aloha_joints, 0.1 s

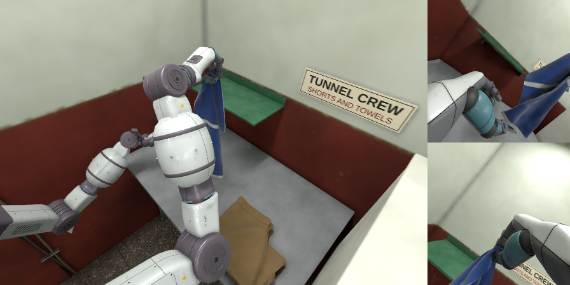R joints 98 13 -32 100 12 -81 32, 884 -4 621, 70 10 -71, 70 10 71, 0, tips 21 46 154, 28 68 156, 6 65 154. L joints 49 17 1 96 69 -54 35, 843 164 222, 21 -95 -24, -98 -19 -8, 49, tips 21 -23 153, 30 -93 154, 6 -93 154. Torso joints 458. Base. Camera 364 -480 952, 55 50 -67, 68 -74 0
[0.858, 0.303, 0.013, 1.675, 1.204, -0.935, 0.610, 0.41, 0.021, -0.023, 0.153, 0.030, -0.093, 0.154, 0.006, -0.093, 0.154, 1.704, 0.218, -0.564, 1.742, 0.208, -1.409, 0.555, 0.00, 0.021, 0.046, 0.154, 0.028, 0.068, 0.156, 0.006, 0.065, 0.154, 0.458, 0.000, 0.000, 0.000]

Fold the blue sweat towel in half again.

[0.871, 0.278, 0.025, 1.621, 1.267, -0.938, 0.610, 0.42, 0.021, -0.023, 0.153, 0.030, -0.093, 0.154, 0.006, -0.093, 0.154, 1.704, 0.219, -0.564, 1.742, 0.208, -1.408, 0.555, 0.00, 0.024, 0.073, 0.143, 0.029, 0.048, 0.147, 0.007, 0.056, 0.150, 0.458, 0.000, 0.000, 0.000]
